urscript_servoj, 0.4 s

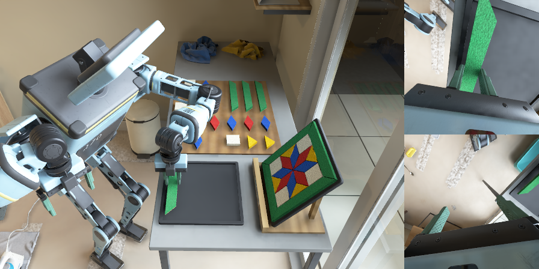R joints 149 72 -77 129 -57 113 -103, 332 -317 251, 0 0 -100, 20 98 0, 110. L joints 114 16 -83 108 84 -97 31, 428 11 46, 0 0 -100, 86 51 0, 34. Torso joints 327. Base. Camera 927 -615 988, -38 64 -67, 86 51 0
servoj([2.6019, 1.2506, -1.3466, 2.2527, -1.0000, 1.9655, -1.8038]) # right
rq_move(0) # right
servoj([1.9969, 0.2870, -1.4403, 1.8850, 1.4723, -1.6942, 0.5465]) # left
rq_move(177) # left
set_torso([0.327])
set_base([0.000, 0.000, 0.0000])

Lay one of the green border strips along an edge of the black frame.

servoj([2.6014, 1.2516, -1.3466, 2.2532, -1.0002, 1.9654, -1.8044]) # right
servoj([1.9708, 0.3058, -1.4477, 1.8936, 1.4402, -1.6615, 0.5335]) # left
rq_move(190) # left
set_base([0.000, 0.000, 0.0002])
